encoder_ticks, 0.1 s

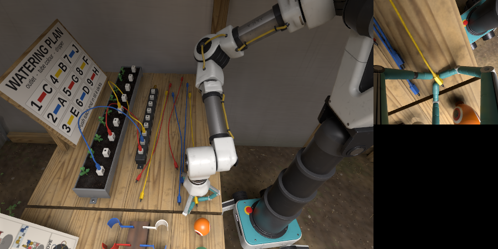R joints 53 21 -103 101 49 -74 -25, 404 20 -21, 1 0 -100, -43 90 -1, 17, tips 0 -14 167, 14 7 168, -13 7 168. Torso joints 527. Base. Camera 473 331 786, -8 -65 -76, -99 11 1
2652,2291,871,3201,2601,1206,1766,17,0,-14,167,14,7,168,-13,7,168,527,0,0,2048

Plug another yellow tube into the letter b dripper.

2650,2289,869,3194,2602,1211,1763,14,0,-13,167,11,6,167,-10,5,167,527,0,0,2048
